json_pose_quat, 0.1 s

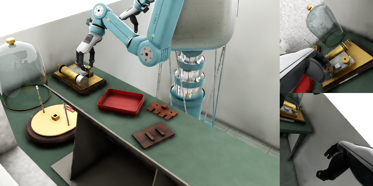R 323 -89 95, 0 0 -100, 100 0 0, 55, tips 15 12 124, 21 82 126, 4 82 125. L 411 230 70, 0 0 -100, -37 -93 0, 17, tips 15 -30 124, 24 -62 125, 6 -62 125. Base. Camera -24 1140 617, 19 -80 -57, -98 -22 -1
{"right": {"position": [0.323, -0.089, 0.095], "rotation": [0.000, -0.707, -0.707, 0.000], "gripper": 0.055, "thumb": [0.015, 0.012, 0.124], "index": [0.021, 0.082, 0.126], "middle": [0.004, 0.082, 0.125]}, "left": {"position": [0.411, 0.230, 0.070], "rotation": [0.001, -0.982, 0.188, -0.002], "gripper": 0.017, "thumb": [0.015, -0.030, 0.124], "index": [0.024, -0.062, 0.125], "middle": [0.006, -0.062, 0.125]}, "base": [0.000, 0.000, 0.000]}

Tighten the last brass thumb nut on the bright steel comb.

{"right": {"thumb": [0.015, 0.011, 0.124], "index": [0.021, 0.083, 0.126]}, "left": {"position": [0.412, 0.231, 0.070], "rotation": [0.001, -0.961, 0.277, -0.002], "gripper": 0.002, "thumb": [0.016, -0.042, 0.120], "index": [0.022, -0.054, 0.123], "middle": [0.006, -0.057, 0.123]}}
